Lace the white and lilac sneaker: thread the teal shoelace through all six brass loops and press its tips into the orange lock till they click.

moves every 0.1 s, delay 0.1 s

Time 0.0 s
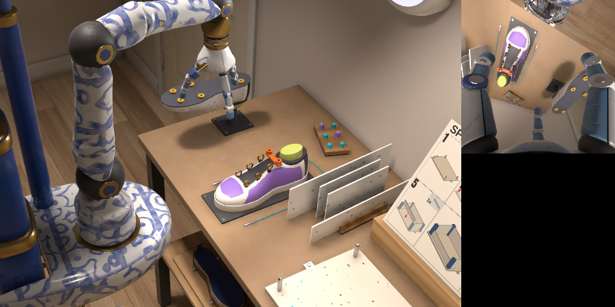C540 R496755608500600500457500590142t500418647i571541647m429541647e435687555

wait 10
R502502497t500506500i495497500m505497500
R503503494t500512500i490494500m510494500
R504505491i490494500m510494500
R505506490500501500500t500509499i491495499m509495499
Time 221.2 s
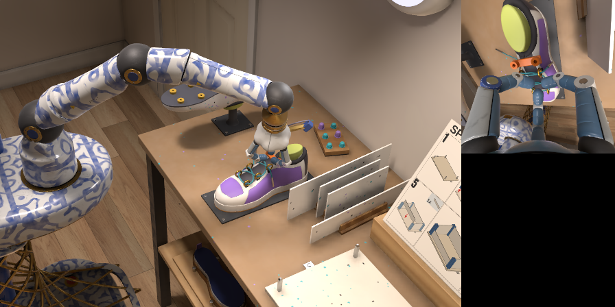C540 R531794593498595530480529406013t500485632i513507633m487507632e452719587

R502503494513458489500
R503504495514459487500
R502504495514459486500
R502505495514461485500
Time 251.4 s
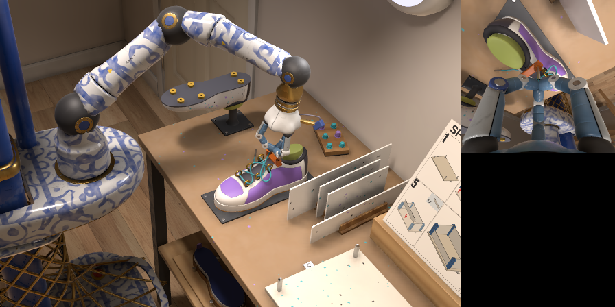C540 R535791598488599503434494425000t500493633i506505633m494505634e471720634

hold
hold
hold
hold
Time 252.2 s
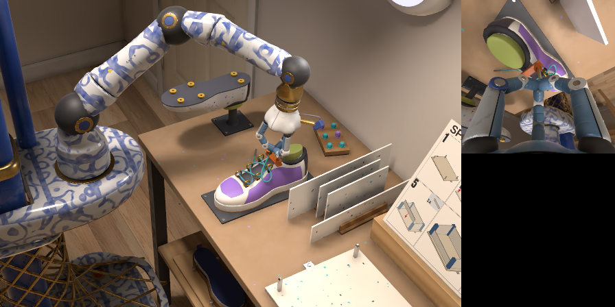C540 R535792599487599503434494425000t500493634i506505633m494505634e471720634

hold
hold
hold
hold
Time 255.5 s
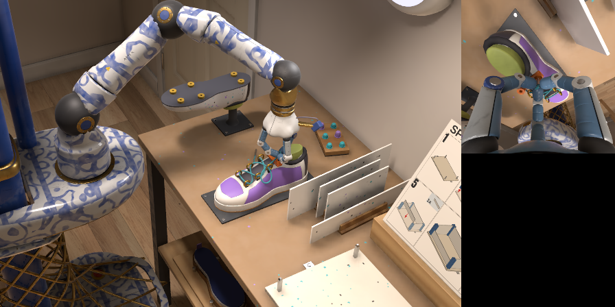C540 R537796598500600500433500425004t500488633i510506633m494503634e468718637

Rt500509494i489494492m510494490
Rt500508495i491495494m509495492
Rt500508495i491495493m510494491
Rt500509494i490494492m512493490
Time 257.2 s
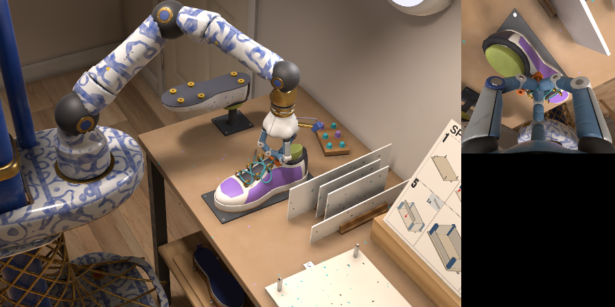C540 R537796598500600500433500425001t500491632i508505632m496503633e468718638

hold
hold
R501505501
hold
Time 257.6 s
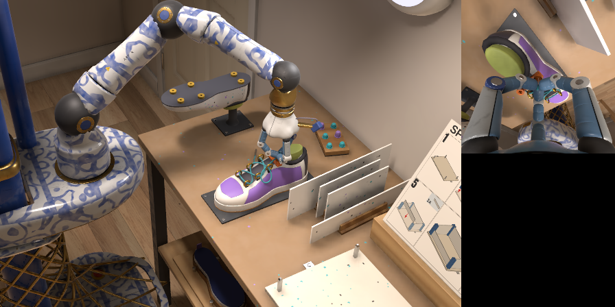C540 R537796598500600500433500425001t500491632i508505631m496503633e468718638

R500505500
hold
hold
R501506501
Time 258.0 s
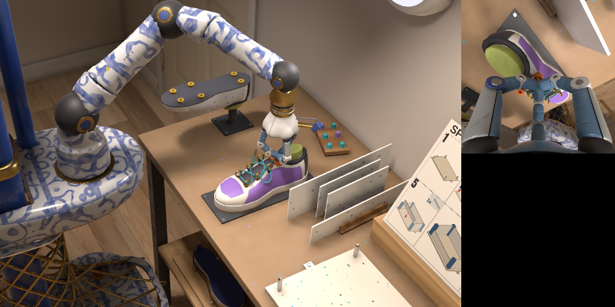C540 R537797598500600500433500425001t500490632i508505631m496503633e468718638

hold
hold
R500507500
R500508500
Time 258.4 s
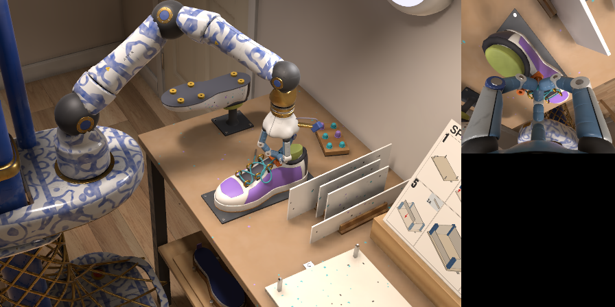C540 R537797598500600500433500425001t500491632i508505631m496503632e468718638

hold
hold
hold
R501503501
R501500500t500517487i479487480
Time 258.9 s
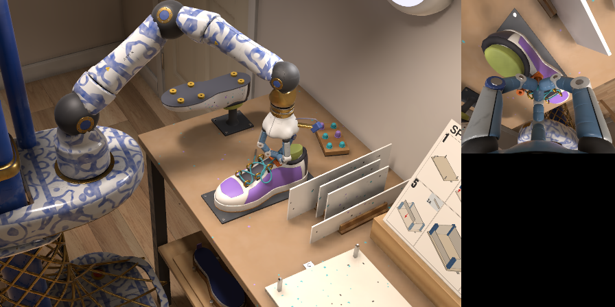C540 R537797598500600500433500425001t500490632i508505631m496503632e468718638

Rt500512491i484490486m516490484
R500500500t500502496i496497495m502498494
Rt500495500i505502500m492504499
Rt500493501i506503501m490505500
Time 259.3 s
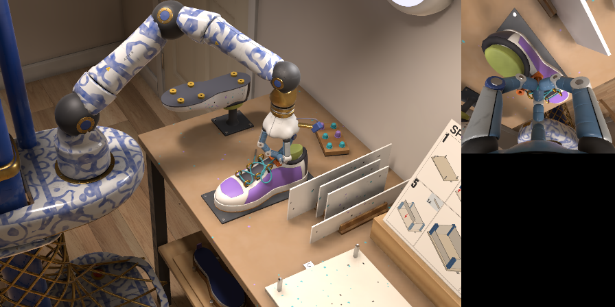C540 R537797598500600500433500425001t500490632i508505632m496504632e468718637

Rt500493502i507503502m489505501
Rt500496501i504502502m494503502
Rt500499500m498501501
R500498500t500501500i499500500
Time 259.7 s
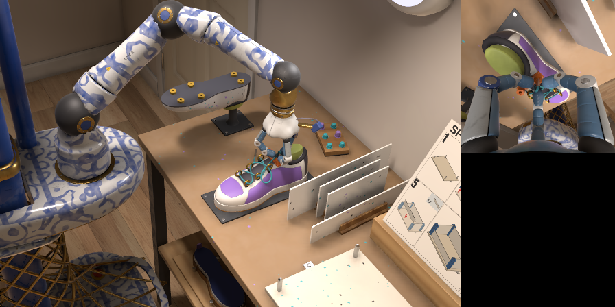C540 R537797598500600500433500425018t500483633i514508632m485508632e468718638

R500491500i499500500m501499500
R500482500
R500478500
R500479500e497496499
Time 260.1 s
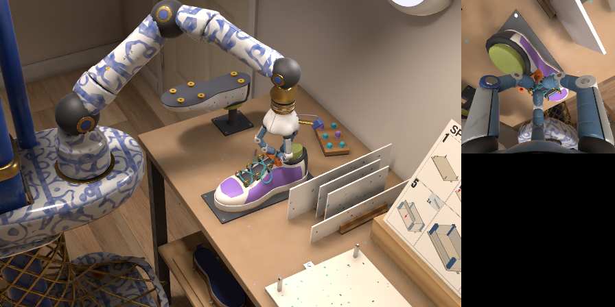C540 R537793598500600500434500425017t500484633i514508633m486508633e467717637

R500487500e499499500
R500495500
hold
hold
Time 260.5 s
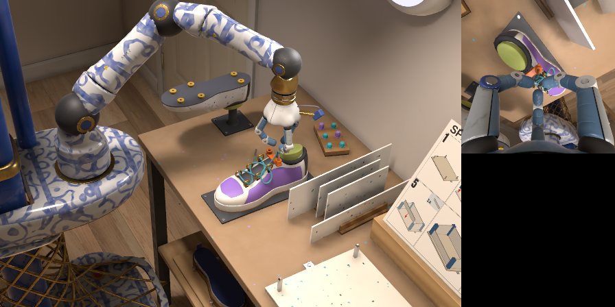C540 R537787598500600500433500425016t500484633i514508633m486508633e466716637

hold
hold
hold
hold
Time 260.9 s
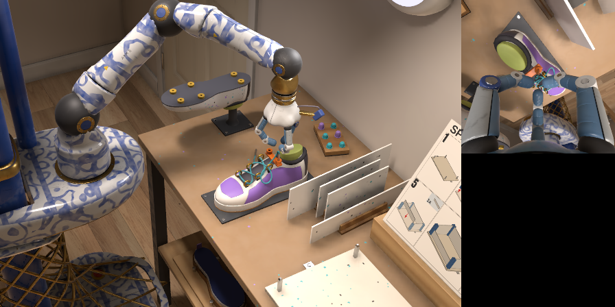C540 R537787598500600500433500425016t500484633i514508633m486508633e466716637

hold
R498500507500490500500t500498500i502501500m498501500
R496500514500479500500
R494499520500469500500
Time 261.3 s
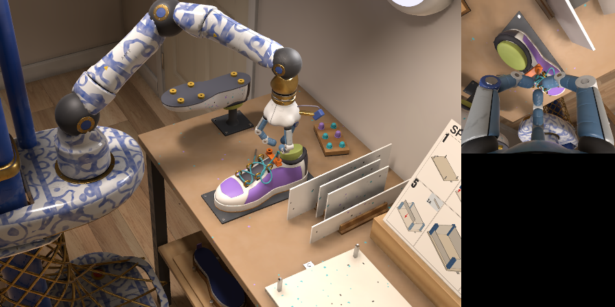C540 R537787599500600500437500422017t500484633i514509633m486508633e466716637

R493500524500463500500i501500500
R493500526500460500500
R492500528500459500500
R492501528501458500500e486490503
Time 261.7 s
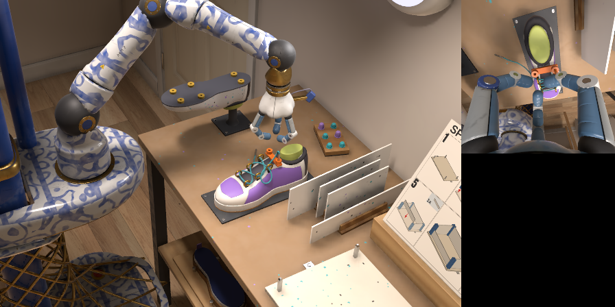C540 R534787608500600500483500401020t500482633i516509633m484509633e460710638

R492504527501458500500
R492512526500458500500
R492520524500459500500
R492531523500460500500
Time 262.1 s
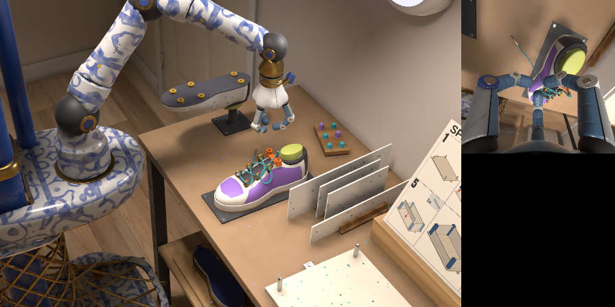C540 R531790620500600500543500410020t500482633i516509633m484509633e454706639

R492539522500461500500
R492543520500463500500
R493543518500466500500
R494537515500470500500
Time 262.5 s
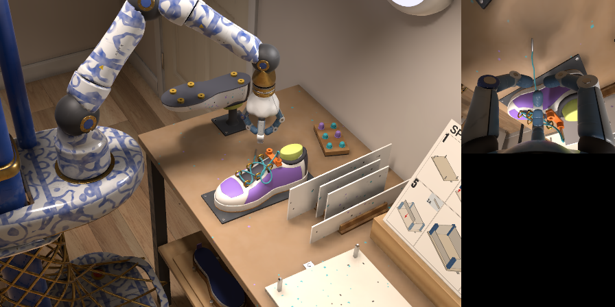C540 R527805629500600500585500447020t500482633i516509633m484509633e454707640

R495529512500476500500
R497516507501486500500
R499506503
hold
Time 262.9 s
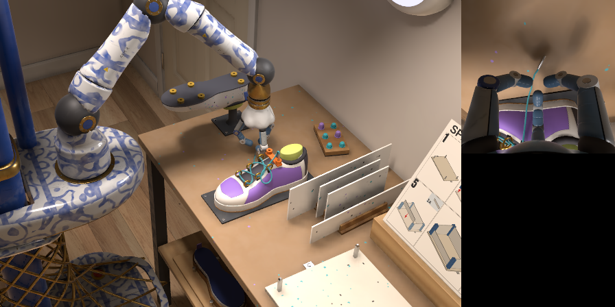C540 R525817634499600500598501479020t500482633i516509633m484509633e457710640

hold
hold
hold
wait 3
R499507498500501499500
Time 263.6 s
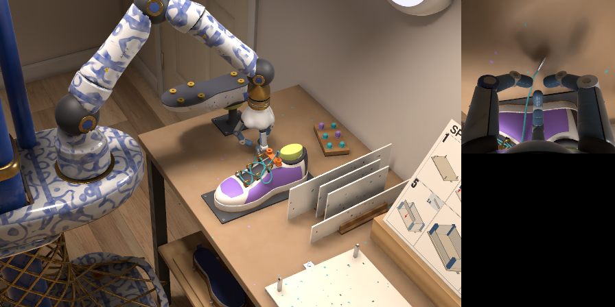C540 R525818634499600501598501479020t500482633i516509633m484509633e457710640

R499515497499502499500e505507506
R499520497499502500500
R499520498500502500500
R499517498
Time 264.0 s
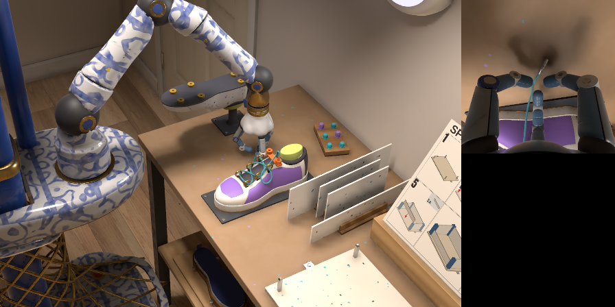C540 R524824633500600500597500477020t500482633i516509633m484509633e459712642

R500512499
R500509500500501500500
R500507499
hold
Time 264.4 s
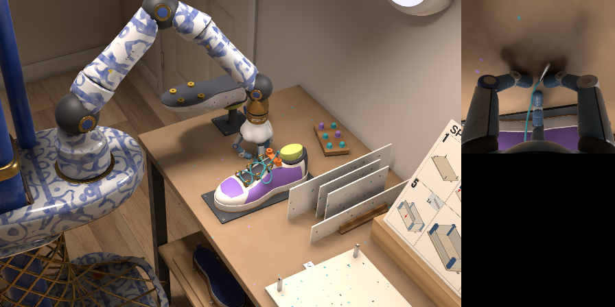C540 R524829633500600500597500475020t500482632i516509632m484509632e462715642

hold
R499501500500502500500
R499499501500504500500
R500500501t500499501
R500502501t500499501i500500501m500500501
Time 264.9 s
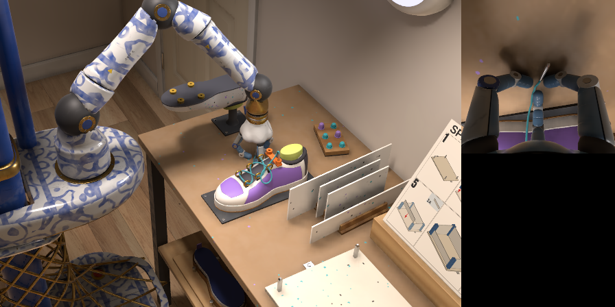C540 R524829633500600500596500473020t500482632i516509632m484509632e462714643

R500502500
Rt500502501i498499501m502499501
Rt500504500i496498500m504498500
Rt500505500m504498500
Rt500504500i496498500m504498500
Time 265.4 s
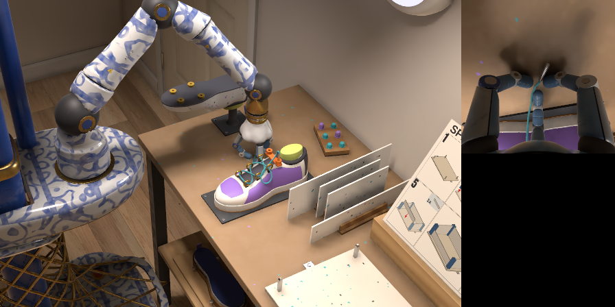C540 R524829633500600500596500472017t500484632i514508633m486508632e462715643

Rt500504501i496498501m504498501
Rt500503501m504498501
Rt500504501i496498501m504498501
Rt500504500i496498500m504498500
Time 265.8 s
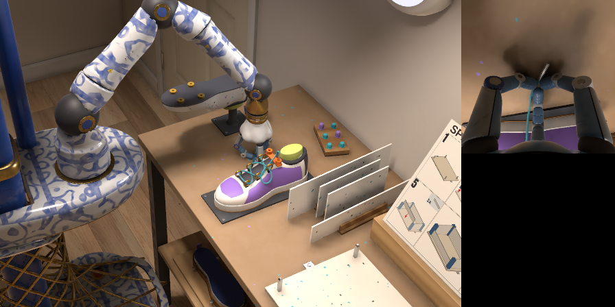C540 R524829633500600500596500472006t500489632i510506632m490505632e462715643

Rt500504500i496497500m504498500
Rt500505500i496497500m504498500
Ri496497500m504497500
Rt500501499i499499499m501499499
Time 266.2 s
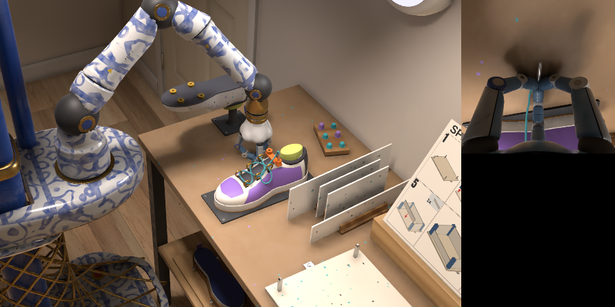C540 R524828633500600500596500472001t500492633i507504633m493504633e461714643

Rt500505496i494496495m506496495
Rt500508494i489493491m510494491
R500500500t500511493i486492489m513492489
R500488500
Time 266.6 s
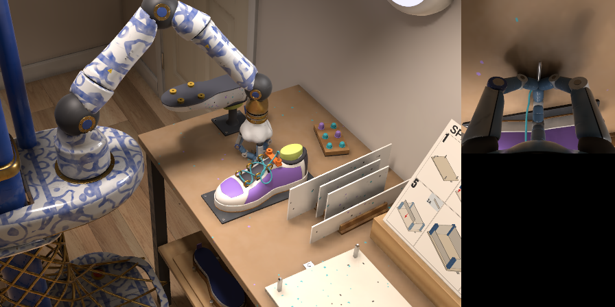C540 R524829633500600500596500472000t500492633i507504633m493504633e461714643

R500473500
R499465500
R500466500
R501479499
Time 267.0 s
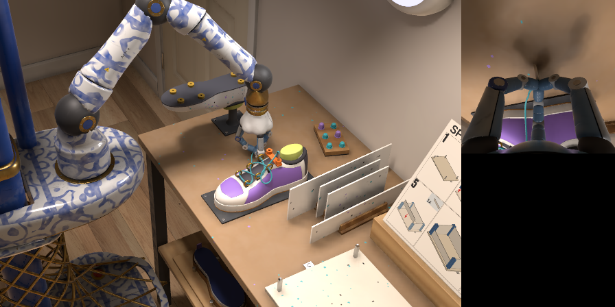C540 R524820633500600500596500472000t500493633i506504633m494505633e457710641

R500492500
hold
hold
R498488495497506501500t500509493i488492490m512492490
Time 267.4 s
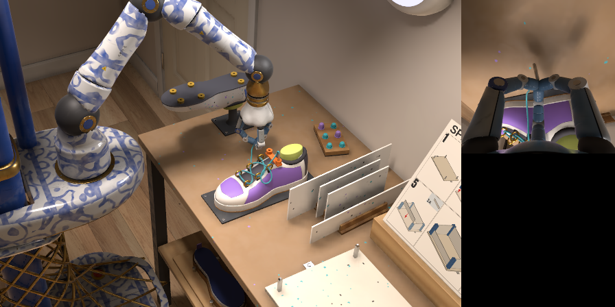C540 R524814633500600500596500472000t500493633i506504633m494505633e455708640

R496475488493512502500t500508494i490494492m510493492
R495464483490517502500t500507495i492494493m509494493
R494460480488520502500t500506496i493495495m508495494e487496511
R496460477486523501500m507495494e490501514
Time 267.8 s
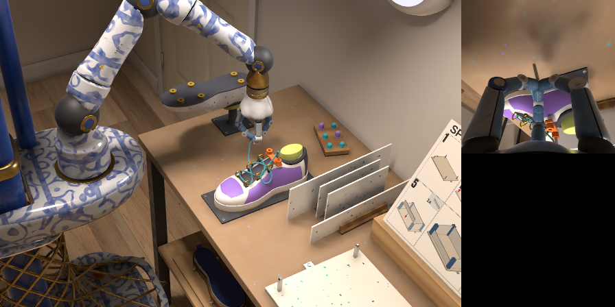C540 R523805628498600492591499458000t500493633i506505633m494505634e452706642

R499464474483525500500t500505497i494495496m506495495
R504472472482526499500m506496495
R508480472482526498500i494496496
R512489475484522497500
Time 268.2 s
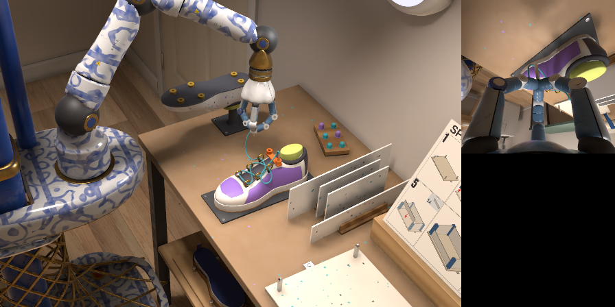C540 R523790617493596472571485432000t500492634i507504634m493504634e450708647

R514495480486517497500m505496496
R514500487491511498500t500505497
R513503492495505499500i495496496
R511504496498502499500
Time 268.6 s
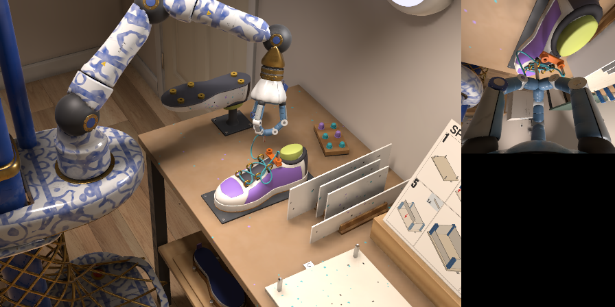C540 R528787609488590457551469420000t500492634i507504634m493505634e457716651

R509504498
R505503499
hold
hold
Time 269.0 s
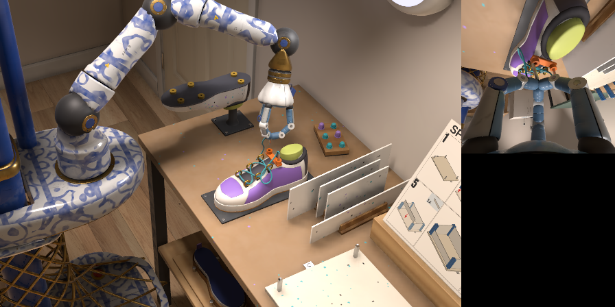C540 R532789608487589456549467419000t500492634i507504634m493505634e461720651

hold
hold
hold
hold
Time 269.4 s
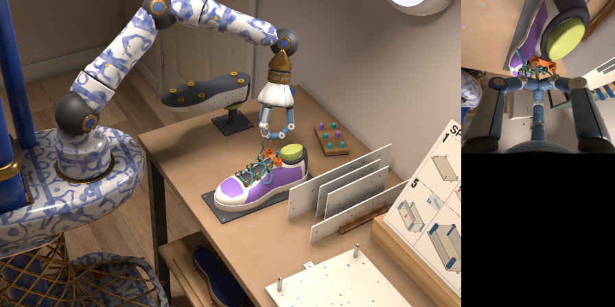C540 R532789608488589456549467419000t500492634i507504634m493505634e461720651

hold
hold
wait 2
R500500498
R499501496
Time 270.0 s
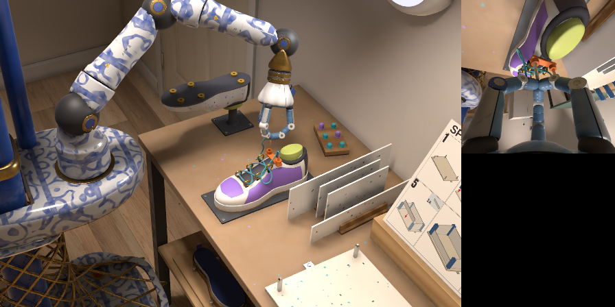C540 R532789608488589456549467419000t500492634i507504634m493505634e461720651

R498503495
R497504495
R498505496502500499500
R498505496504500499500
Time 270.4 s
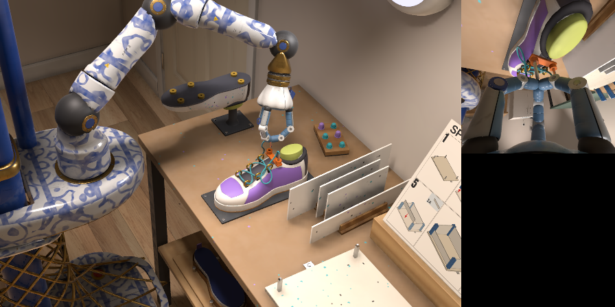C540 R531790606488589456549467419000t500492634i507504634m493505634e461719651

R499504498511500497500
R500504500517500495500
R500503502520500493500t500504497
R501503503518499494500
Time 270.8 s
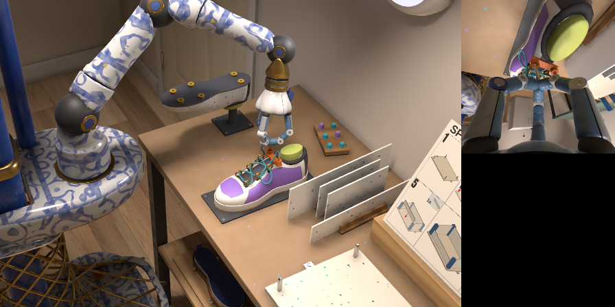C540 R531792605491595469548477415000t500493633i506505633m494505634e460715645

R501503503512499497500
R501503501505500499500
hold
hold
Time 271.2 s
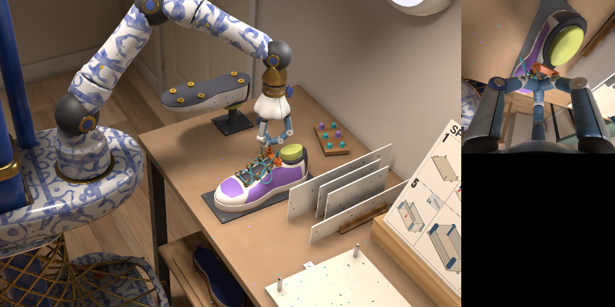C540 R531792606496599486548490413000t500493633i506505633m494505634e458710639

R500503501
hold
hold
hold
